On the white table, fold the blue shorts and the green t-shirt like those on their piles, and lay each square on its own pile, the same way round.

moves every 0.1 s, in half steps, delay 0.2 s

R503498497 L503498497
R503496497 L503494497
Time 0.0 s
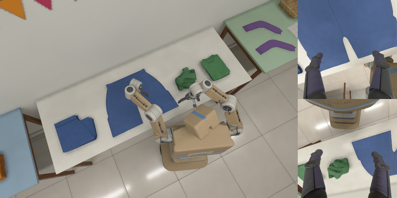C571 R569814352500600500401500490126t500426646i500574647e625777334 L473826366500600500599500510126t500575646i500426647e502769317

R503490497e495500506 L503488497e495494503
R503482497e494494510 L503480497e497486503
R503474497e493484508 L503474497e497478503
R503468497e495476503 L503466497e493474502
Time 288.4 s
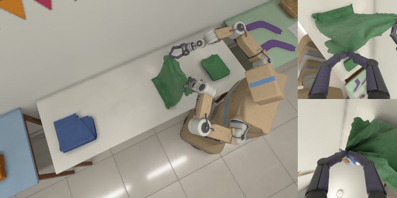C571 R536786436419559503546566441000t500491645i500507645e644746454 L565786375494587549484451586000t500510644i500494644e563731289

R471432482495498527500t500509496 L471430482511492512500
R471430485493498529500 L472430483511492512500e521474470
R472432483493498529500 L472432483511492512500e525470471
R471430485493498529500t500510495i500485493 L471428482511492512500e522476474
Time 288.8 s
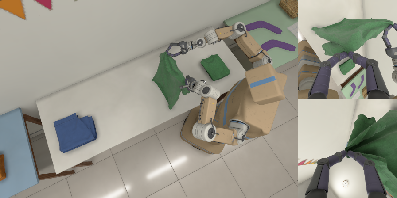C571 R528771432410543501534573440000t500491645i500507645e643744453 L557771371483582554484444581000t500510644i500494644e567725281

R471432482493498529500t500509496i500487494 L471430482512492511500e517482480
R474438485495498527500t500511495i500484492 L472436483511492509500
R485460490497498519500t500514494i500481490 L482458490506494508500
R497484497t500516492i500478488
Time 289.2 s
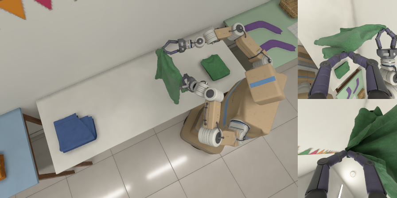C571 R521756428403523498519575437000t500491645i500507645e642745452 L550756368474576560484436575000t500510644i500494644e572720275

Rt500510495i500485493 L504496501
Rt500509496i500487494 L506498500500500500500
hold
hold
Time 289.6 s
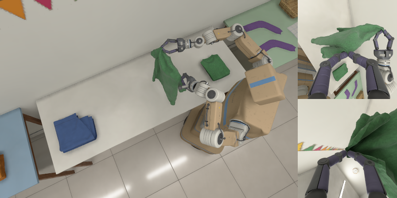C571 R519753428402518497515576436000t500491645i500507645e641746451 L548753367471574560484434574000t500510644i500494644e574718274

R504498498
R506498500 L504498501
hold
hold
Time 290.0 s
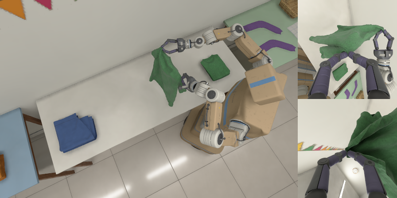C571 R519753427402518497515576436000t500491645i500507645e641746451 L548753367471574560484434574000t500510644i500494644e574718274

L504498498
hold
hold
hold
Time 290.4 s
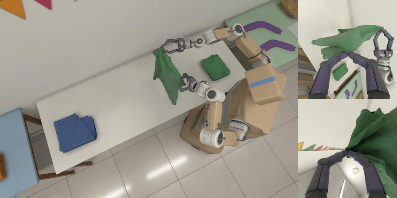C571 R520753428402518497515576436000t500491645i500507645e641746451 L549753367471574560484434574000t500510644i500494644e574718274

B504505500
B510515500
B518526500
L491500492501500498500 B525536500
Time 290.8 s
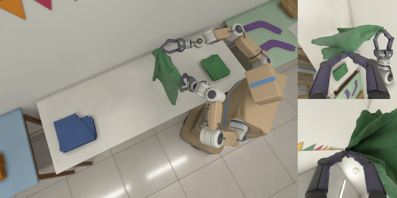C571 R519753427402517497515576436000t500491645i500507645e640746451 L548753367470574560484434574000t500510644i500494644e573718273

L494500492 B531544500
L501498496 B534548500
B535550500
B535550500
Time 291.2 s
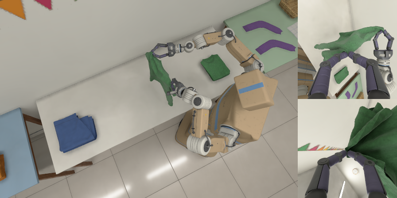C571 R500753418402518497516576436000t500491645i500507645e624746442 L529753357471574560484434573000t500510644i500494644e557719265

B531545500
B526538500
B520529500
B513518500
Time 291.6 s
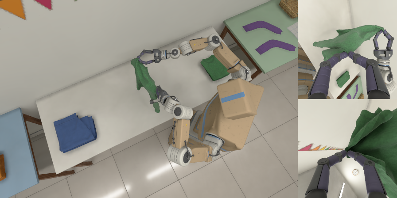C571 R477753406402518497516576436000t500491645i500507645e602746431 L506753345471574560484434573000t500510644i500494644e534718254

hold
hold
hold
hold
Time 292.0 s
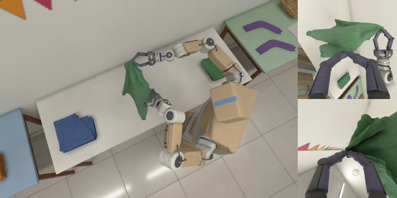C571 R471753403402518497515576436000t500491645i500507645e593746427 L500753342471574560484434573000t500510644i500494644e525718250

hold
hold
hold
hold
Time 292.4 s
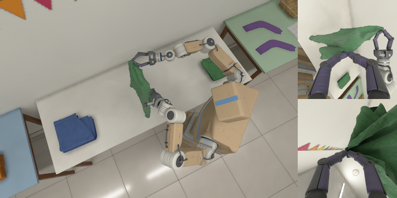C571 R471753403402518497515576436000t500491645i500507645e592746427 L500753342471574560484434573000t500510644i500494644e525718249

hold
hold
L501498498
hold
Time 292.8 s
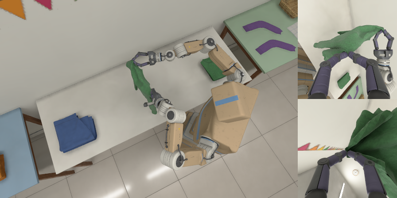C571 R471753403402518497515576436000t500491645i500507645e592746427 L500753342471574560484434573000t500510644i500494644e525718249

hold
hold
hold
hold
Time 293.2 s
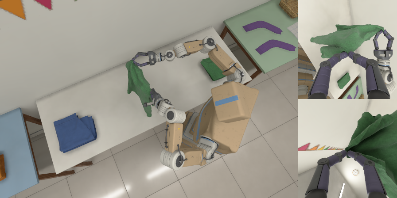C571 R471753403402518497515576436000t500491645i500507645e592746427 L500753342471574560484434573000t500510644i500494644e525719249

hold
hold
hold
hold
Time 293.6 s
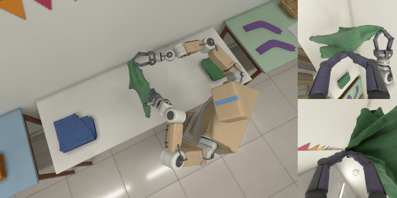C571 R471753403402518497515576436000t500491645i500507645e592746427 L500753342471574560484434573000t500510644i500494644e525719249

hold
hold
R513514506500500494500 L513514506500502494500
R522530514501500487500 L522530514501504490500
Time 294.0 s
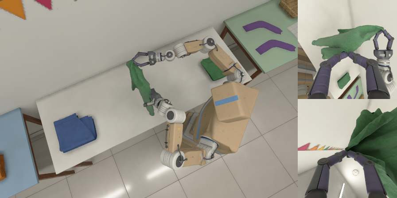C571 R471753403402518497515576436000t500491645i500507645e592746427 L500753342471574560484434573000t500510644i500494644e525719249

R527536518500500484500 L527536518501504487500
R528534517499500483500 L527536518499504486500
R532532518500500484500 L531536516499508486500
R536532516502502483500t500510495i500485493 L535534515499510486500
